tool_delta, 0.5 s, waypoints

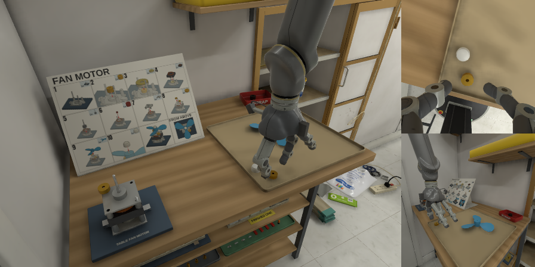R 177 435 501, 0 100 0, 77 0 64, 53, tips 0 -40 176, 30 125 157, 0 37 178, -30 125 156. Base. Camera 488, -3 55 84, 100 5 0

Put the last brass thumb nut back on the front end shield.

R502499518500500500488t500506500i500500500m500492500r500500500 B500500500
